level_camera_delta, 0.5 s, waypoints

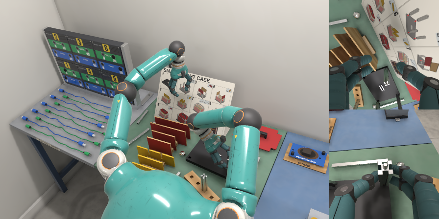R 159 1020 796, 55 69 -46, -60 -5 -80, 12, tips 0 -14 145, 12 16 147, -12 15 146. L -23 874 1152, 0 100 0, 87 0 50, 45, tips 0 32 145, 12 -30 146, -12 -30 146. Base. Camera 1124, -8 65 76, 99 12 0

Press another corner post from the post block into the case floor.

R500508500500500500488t500532480i500471485m500473486 L500500500500500500501t500500500i500500500m500500500
